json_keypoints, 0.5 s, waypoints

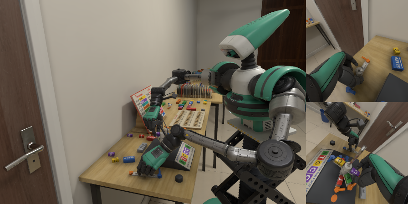R 503 -75 116, -9 11 -99, 66 75 3, 8, tips 15 31 124, 15 64 126, 6 44 67, -10 41 59, -21 41 54. L 595 102 31, 22 -38 -90, -87 -49 -1, 24, tips 15 -20 125, 15 -74 126, 7 -43 74, -10 -40 66, -21 -39 59. Base. Camera 693 834 519, -19 -95 -25, -98 20 -4
{"right": {"points": [513.8, -87.7, 235.3, 494.1, -85.3, 116.1, 512.8, -63.9, 116.8], "thumb": [14.9, 30.6, 123.9], "index": [15.0, 64.1, 125.9], "middle": [6.5, 44.0, 66.9], "ring": [-10.3, 41.4, 59.4], "little": [-21.4, 40.7, 53.9]}, "left": {"points": [568.5, 147.7, 138.8, 576.2, 91.4, 30.8, 614.6, 113.2, 31.2], "thumb": [14.9, -19.7, 124.5], "index": [15.4, -74.4, 125.7], "middle": [6.6, -43.3, 74.0], "ring": [-9.9, -40.3, 65.9], "little": [-21.3, -39.3, 59.2]}, "base": [0.0, 0.0, 0.000]}

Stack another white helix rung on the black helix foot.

{"right": {"points": [518.2, -95.6, 270.1, 495.4, -93.6, 150.8, 523.4, -68.9, 151.8], "thumb": [14.9, 24.6, 123.9], "index": [15.0, 68.9, 124.9], "middle": [6.5, 44.9, 71.4], "ring": [-10.3, 40.4, 64.9], "little": [-21.7, 40.6, 57.4]}, "left": {"points": [568.5, 147.6, 128.3, 576.4, 91.3, 20.3, 615.0, 113.2, 20.8], "thumb": [15.1, -19.5, 124.5], "index": [15.4, -74.5, 125.7], "middle": [6.6, -43.3, 74.1], "ring": [-10.0, -40.3, 65.5], "little": [-20.7, -38.6, 58.6]}}
